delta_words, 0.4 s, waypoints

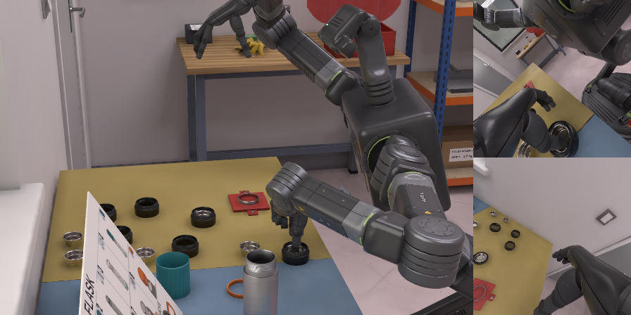R -34 448 1755, 0 100 0, -100 0 -1, 96, tips 15 -12 123, 21 106 124, 4 106 125, -13 107 122, -28 104 102. L 123 766 1399, 1 99 11, -9 11 -99, 56, tips 15 -11 124, 24 -82 125, 6 -82 125, -10 -41 65, -22 -40 58. Base. Camera 794, 0 38 93, 100 0 0

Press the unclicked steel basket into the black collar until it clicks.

R right 1 away 1 L down 18 away 1 tipaway 0 open 1i500500500m500499500r500501501l501500501 B500500500
